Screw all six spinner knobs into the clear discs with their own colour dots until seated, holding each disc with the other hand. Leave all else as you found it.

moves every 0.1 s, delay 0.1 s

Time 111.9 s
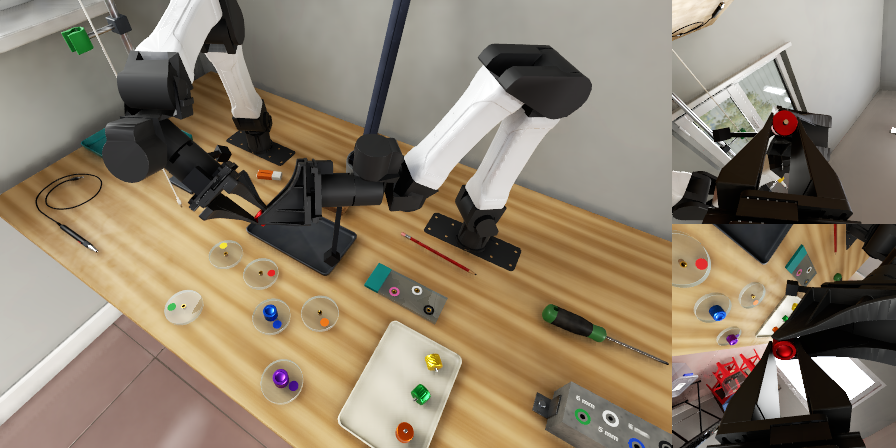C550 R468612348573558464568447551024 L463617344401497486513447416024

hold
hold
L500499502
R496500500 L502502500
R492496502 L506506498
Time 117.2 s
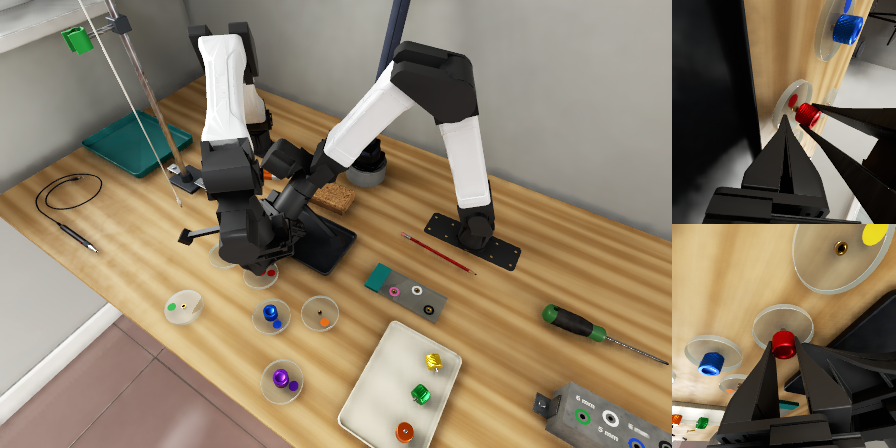C550 R461651347526597501485503599024 L464656349446565447450425458000

R499505502
hold
hold
R499504501501524500500
R499503499501548499500
R498503498501566498500
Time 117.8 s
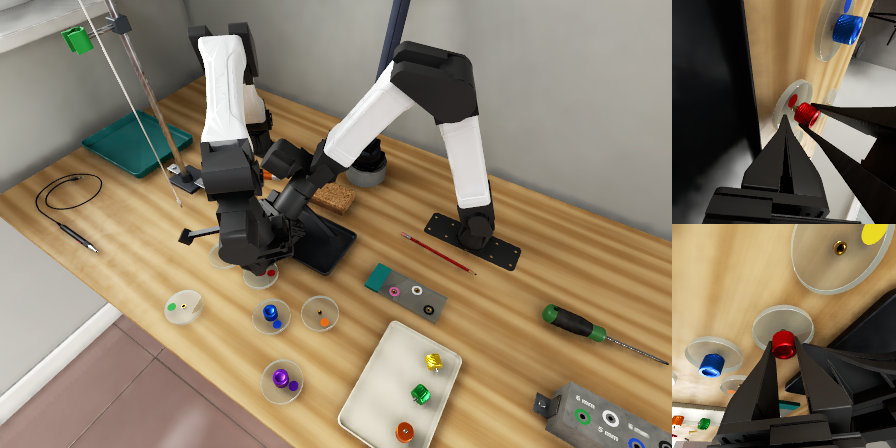C550 R461651347526597500491503600024 L464656349446565447450424458000

R500503498501570497500
R500504498501572497500
R501504498501568498500 L515534509508503490500
R501504498501548498500 L508519506504501494500
R499504497500525499500 L503503505501501499500
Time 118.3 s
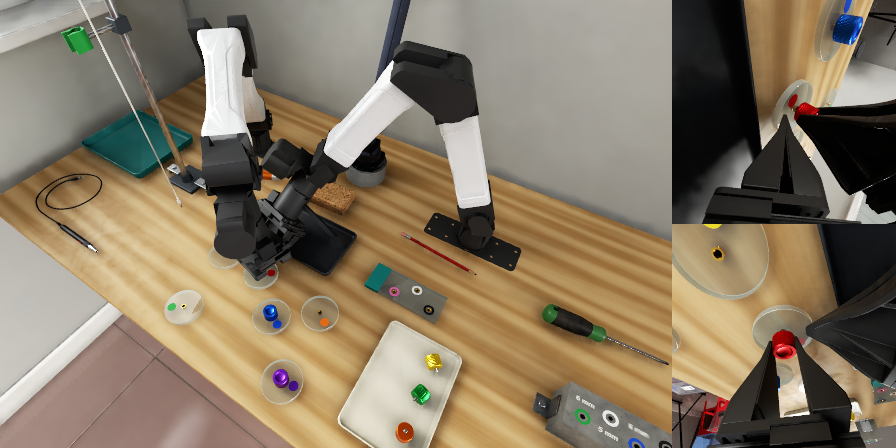C550 R461651347515596477585499553024 L464656349446565447450424458000

L508493507500500500500
R500502498 L515486512
R498493498 L525479513501502500500
R499483498497498499500 L532475509501504501540
R503468498487486493500 L538478501502506501540
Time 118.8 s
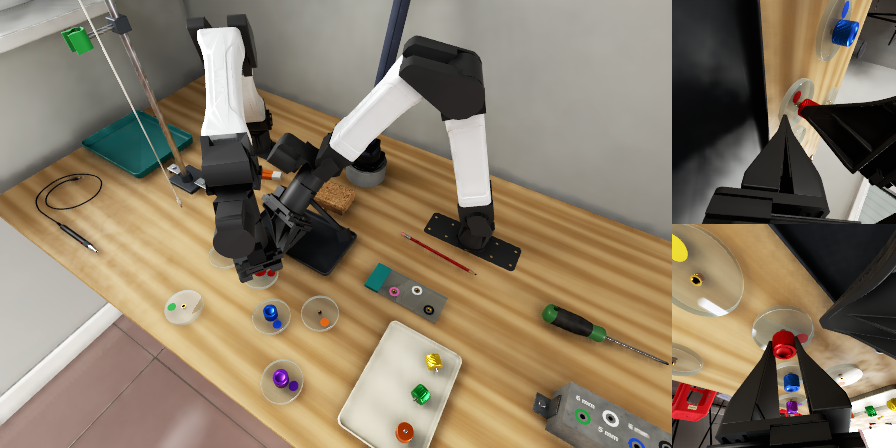C550 R461651347513596476591498541024 L469652352446566447449425459000

R507455497475471486500 L540485493506506503540
R509451499464460484500 L536489489518501509540
R511454500457456486500 L528488486532492517524
R512460502453456491500 L515485486543483523500
R512464504451458495500 L505483489548479525500
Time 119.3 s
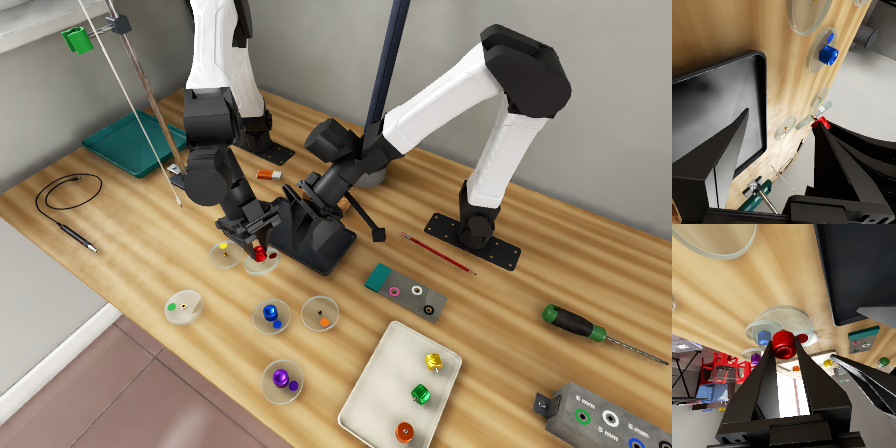C550 R464634347547575453562510578024 L484644348436568464461431440075

R511466504448460498500 L499483491551478524500
R510465504445462501500 L499485490553478522500
R509465504442465503500 L498485489555479521500
R508464505440467505500 L497483488556480520500
R508465507440470507500 L496480488557482519500
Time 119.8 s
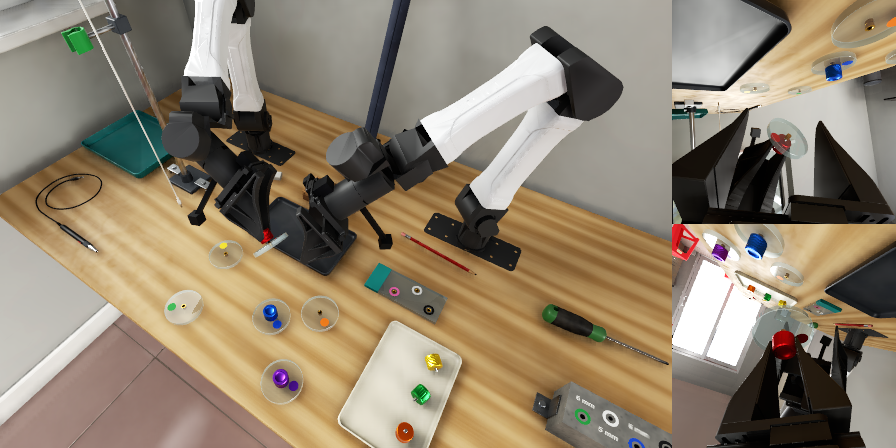C550 R468622348575538447520565574024 L483638344422562489501483401075

R508465508441473508500 L496478488558485517500
R508468508445476508500 L495480487560488515500
R506475507454481507500 L495481487560492512500
R504483507465486506500 L494479487561496510500
R503488505475490504500 L494476487561500507500
